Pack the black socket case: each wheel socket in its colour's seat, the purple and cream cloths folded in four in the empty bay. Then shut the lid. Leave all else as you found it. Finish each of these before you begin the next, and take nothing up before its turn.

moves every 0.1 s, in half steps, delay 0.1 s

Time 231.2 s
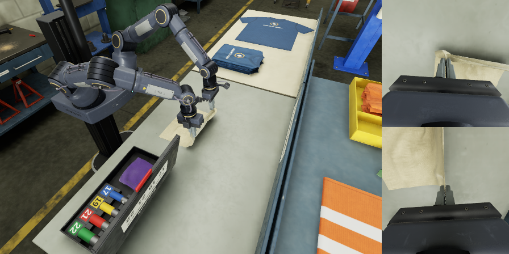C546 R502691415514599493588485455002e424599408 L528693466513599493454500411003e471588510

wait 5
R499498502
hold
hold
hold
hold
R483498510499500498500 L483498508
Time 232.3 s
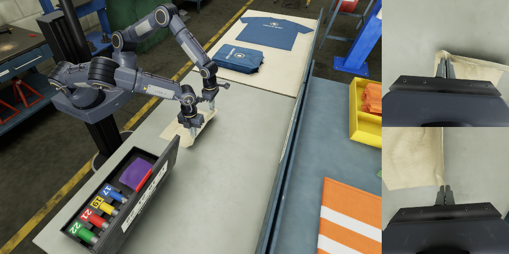C546 R502691416513599493588485455002e424599408 L528693466513599493455500411003e471588510

R466498517499500496500 L466498517501502502500
R442496529497502495500 L444496528
R427498537496502493500 L429498536503504505500
R418502545495502490500 L418502539503504505500
R417508543495504490500 L416508540505504506500
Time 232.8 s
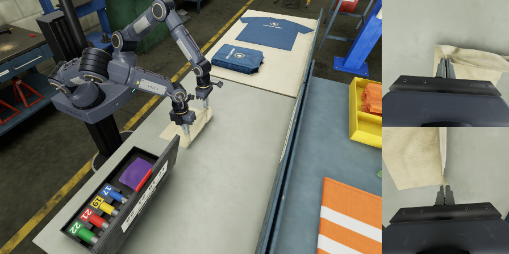C546 R492691421517598491587480454002e419589408 L517693471511599494453500412003e467581513

R424522540493502488500e486456533 L420520537504502507500
R433534537492502485500e503468547 L430532534504502509500
R445544532490502485500e519478564 L441542531504500507500
R450546527490500485500e529490571 L448548529504500507500
R453548526492500485500e534508556 L453550526504500507500
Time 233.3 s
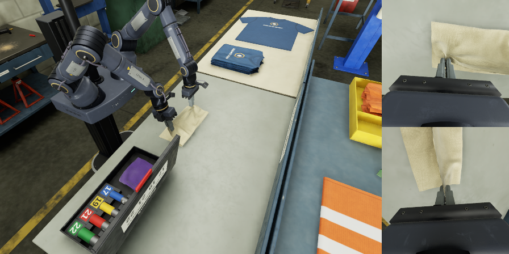C546 R473698431529594484583467454002e417578419 L498700480505600497452500412003e464577514

R458548523494500486500 L458548523504500507500
R474540518496500491500 L469540514
R489530509498500493516 L483530508501500502512
R495518503 L493516504
L497506503500500500524
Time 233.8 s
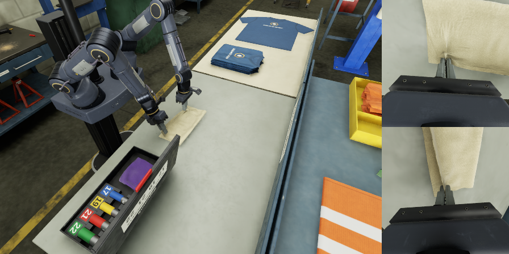C546 R465709436538590479579457457002e424584425 L489712485500600500452500412003e466582510

L501500504
L502498507500502500528
L504498507
L504500509
L504500509
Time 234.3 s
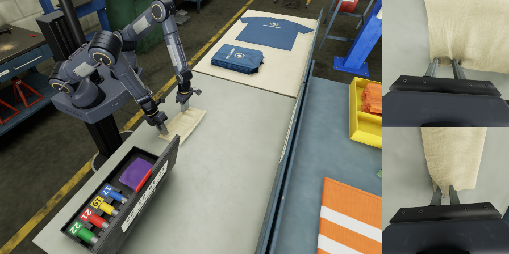C546 R465710436538590479579456457018e425585424 L490712487500600500451500413036e467582511

R498496501500500500503 L504496509
R491484504 L501482504
R483466508500502500510 L499462502500500500508
R486454513504512501500 L505446506
R495454517508522502500 L511442512498500499500
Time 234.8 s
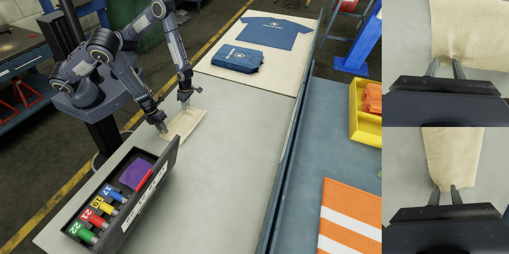C546 R463707437538590479579456456028e423582425 L491709488500600500451500413036e466580514

R500468515506520502500 L511458512
Re496488515
R499498502
hold
hold
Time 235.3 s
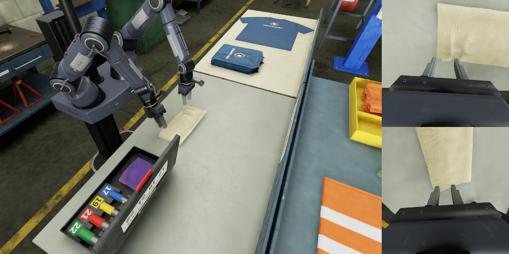C546 R463701439535591478573459446028e419576429 L493701490500600499451499413044e464575519

hold
R507496506506514502507 L508488509498500499506
R518492511510530503514 L519478514498500499511
R523490515512538503500 L524474517498500501500
R521490514512538503521 L520476516496500501517
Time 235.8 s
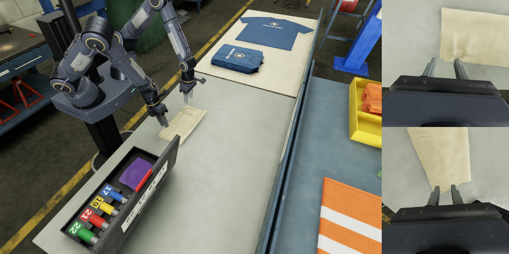C546 R466700441530593477566462435028e420576430 L495698492500600498451498413050e464574522

R521492514512538503500 L522476517
R521492514512538503518 L520476518498500499505
R521492514512538503500 L522476519498500501500
R523490515512538503507 L522476517496500501505
R523490515512538503500 L522476517
